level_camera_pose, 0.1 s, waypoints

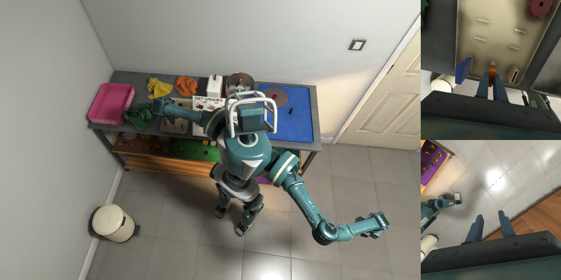R 717 1429 295, 0 100 0, 80 0 -59, 33. L -334 1500 1084, -2 100 -1, 99 1 -14, 11. Base. Camera 1578, -4 85 52, 100 4 0
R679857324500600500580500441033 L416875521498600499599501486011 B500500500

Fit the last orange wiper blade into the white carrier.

R679857324500600500581500441034 L417866521499600500599501487000
